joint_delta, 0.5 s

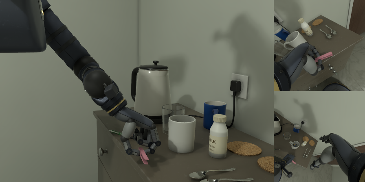R joints 6 135 32 129 -63 61 -124, 385 -215 1461, 0 0 -100, 100 0 0, 96, tips 15 -12 123, 21 106 124, 4 106 125, -13 107 122, -28 104 102. L joints 39 -1 -95 95 2 -80 98, 348 -187 978, -3 -25 -97, -99 12 0, 1, tips 18 -33 106, 19 -54 108, 6 -44 63, -10 -42 57, -21 -41 51. Torso joints 925. Camera 107 -774 1277, 35 92 -19, 93 -36 0

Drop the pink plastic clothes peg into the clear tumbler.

R500501500501500500501500 L615507552595635364373499t500498499i501504499m500500503r500500502l500500501
